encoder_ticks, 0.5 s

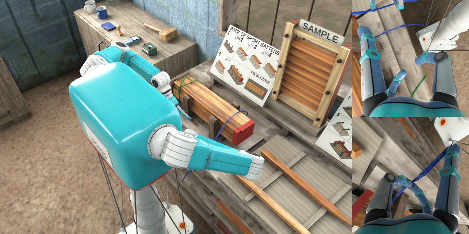R joints 49 30 -94 120 24 -88 16, 289 -102 873, 35 1 -94, -2 100 0, 0, tips 0 -4 111, 87 0 116, 0 7 111, -79 0 120. L joints 49 53 -74 128 64 -58 104, 299 106 971, -1 -45 -89, -93 -32 17, 28, tips 0 21 111, 89 0 114, 0 -20 111, -96 0 108. Torso joints 592. Base. Camera -320 -792 2093, 40 58 -71, 79 -62 -6
2604,2392,983,3417,2322,1050,2229,0,0,-4,111,87,0,116,0,7,111,-79,0,120,2610,2651,1211,3505,2775,1385,3229,28,0,21,111,89,0,114,0,-20,111,-96,0,108,592,0,0,2048

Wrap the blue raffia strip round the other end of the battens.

2538,2367,913,3345,2181,1089,2265,1,0,-1,109,87,0,117,0,2,108,-79,0,120,2432,2695,1309,3544,2636,1510,3503,28,0,21,112,94,0,111,0,-20,111,-96,0,108,592,0,0,2048
